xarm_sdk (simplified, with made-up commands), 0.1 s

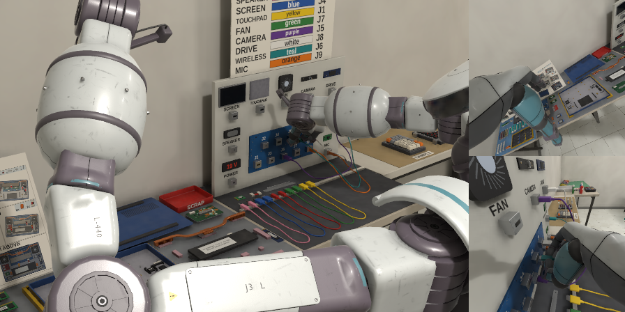R 1027 -458 125, 58 -4 -82, -7 -100 0, 0, tips 23 45 132, 27 73 135, 9 55 78. L 609 461 482, 0 0 -100, -100 0 0, 119, tips 21 14 152, 30 -130 154, 6 -130 154. Base. Camera -397 959 887, 72 -58 -38, -63 -78 1
right.set_servo_cartesian([1027.2, -458.5, 124.7, 179.7, -35.3, -3.7])
right.set_gripper_position(0)
right.move_thumb(23.2, 45.4, 132.2)
right.move_index(26.9, 72.5, 134.9)
right.move_middle(8.9, 55.4, 78.3)
left.set_servo_cartesian([608.6, 460.6, 482.3, -180.0, 0.0, -90.0])
left.set_gripper_position(850)
left.move_thumb(21.5, 13.7, 151.9)
left.move_index(29.9, -129.7, 153.6)
left.move_middle(5.8, -130.2, 154.5)
base.move(0.0, 0.0, 0.0)

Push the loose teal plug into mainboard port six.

right.set_servo_cartesian([1029.1, -457.0, 124.5, 179.1, -34.1, -1.9])
right.move_thumb(25.7, 56.2, 127.5)
right.move_index(28.9, 61.8, 129.3)
right.move_middle(8.9, 54.6, 78.8)
left.set_servo_cartesian([608.9, 460.7, 482.2, -180.0, 0.0, -90.0])
base.move(-0.1, 0.0, 0.0)
